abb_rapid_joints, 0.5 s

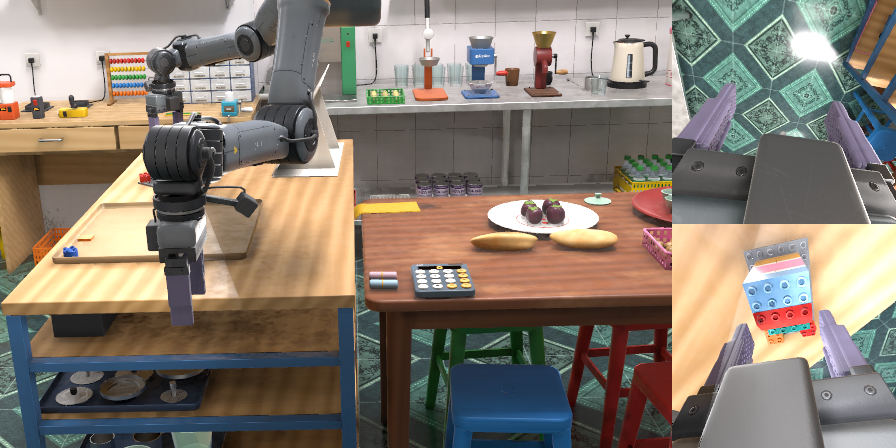R joints 30 30 27 45 -63 -79 -115, 491 -576 994, 1 0 -100, 65 76 1, 70. L joints 6 22 67 81 12 -104 -80, 203 737 1051, 0 0 -100, 0 -100 0, 94. Torso joints 662. Base. Camera -27 1858 1527, 2 -95 -31, -100 -1 -3
T_ROB_R: MoveAbsJ [29.6,29.9,27.0,45.2,-63.4,-79.2,-114.6], vmax, fine, tool0;
T_ROB_R: g_MoveTo 69.6;
T_ROB_L: MoveAbsJ [6.1,22.0,66.7,80.9,11.8,-103.8,-80.0], vmax, fine, tool0;
T_ROB_L: g_MoveTo 94.0;
Set_torso [662.4];
Set_base [0.0,0.0,0.0];

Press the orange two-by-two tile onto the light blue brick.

T_ROB_R: MoveAbsJ [30.2,29.6,28.6,45.7,-65.8,-81.2,-113.2], vmax, fine, tool0;
